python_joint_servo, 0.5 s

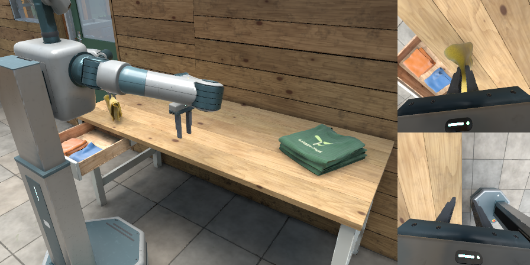R joints 70 75 -87 135 75 -83 -21, 393 -372 941, -1 0 -100, -99 14 1, 50. L joints 73 55 -85 123 77 -87 -53, 496 272 945, 1 -1 -100, 87 -50 2, 12. Torso joints 786. Base. Camera -614 -1230 1648, 70 54 -47, 60 -80 -3
right.servo_j([1.219, 1.316, -1.511, 2.362, 1.311, -1.441, -0.370])
right.gripper.move(0.050)
left.servo_j([1.272, 0.963, -1.475, 2.143, 1.336, -1.521, -0.920])
left.gripper.move(0.012)
torso.move(0.786)
base.move(0.000, 0.000, 0.000)

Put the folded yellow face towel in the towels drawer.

right.servo_j([1.219, 1.315, -1.512, 2.362, 1.311, -1.441, -0.370])
left.servo_j([1.200, 1.246, -1.464, 2.328, 1.309, -1.471, -0.763])
left.gripper.move(0.008)
